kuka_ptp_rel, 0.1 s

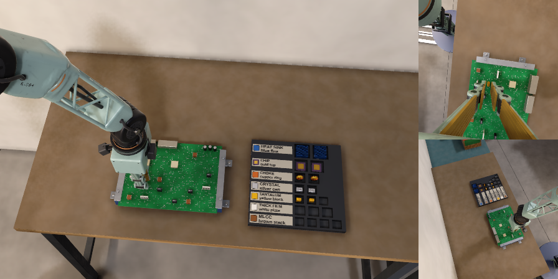R joints 40 32 126 -2 21 53, 489 -389 946, 0 -1 -100, 100 -1 0, 16. Torso joints 153. Base. Camera -82 -637 2223, 49 4 -87, 7 -100 -1

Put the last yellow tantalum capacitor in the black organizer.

PTP_REL {A1 -0.03, A2 0.12, A3 -0.06, A4 0.05, A5 -0.01, A6 -0.01}
